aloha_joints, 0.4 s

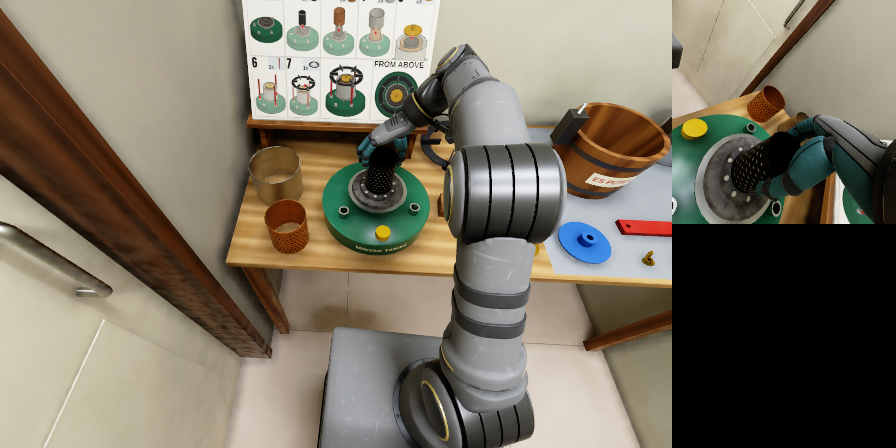R joints -19 28 -24 82 48 84 -114, 484 119 895, 3 1 -100, -19 98 0, 55, tips 13 4 105, 18 71 105, 3 71 105. Torso joints 404. Base. Head 6 56. Camera 10 166 1364, 55 6 -83, 10 -99 0
[-0.339, 0.481, -0.415, 1.433, 0.832, 1.469, -1.993, 0.68, 0.013, 0.004, 0.105, 0.018, 0.071, 0.105, 0.003, 0.071, 0.105, 0.404, 0.000, 0.000, 0.000, 0.104, 0.985]

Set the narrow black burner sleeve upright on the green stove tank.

[-0.340, 0.481, -0.416, 1.433, 0.831, 1.469, -1.993, 0.82, 0.013, -0.004, 0.105, 0.018, 0.079, 0.105, 0.003, 0.079, 0.105, 0.404, 0.000, 0.000, 0.000, 0.104, 0.985]
